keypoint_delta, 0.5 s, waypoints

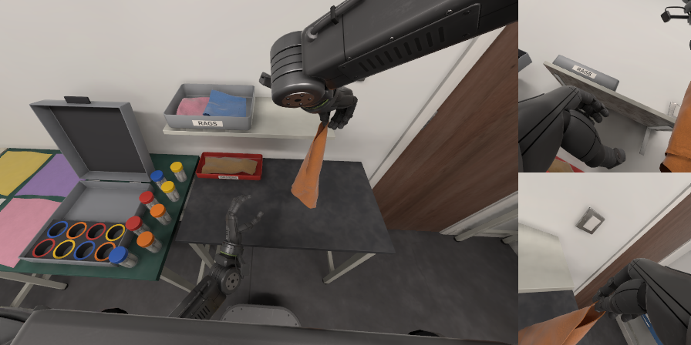R 148 257 353, 20 97 16, 75 -26 61, 0, tips 12 38 105, 19 43 106, 1 41 106, -10 38 102, -23 40 92. L -17 502 277, 72 -4 69, 58 58 -57, 48, tips 13 -9 105, 18 -69 105, 3 -70 105, -11 -70 102, -23 -72 92. Base. Camera 709, 0 78 63, 100 0 0

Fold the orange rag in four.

R475487507503501494507501489t503526488i497484493m502491496r500500500l500500500 L523503489470469541467460504t500499500i500501500m500500500r500500500l500500500 B500500500
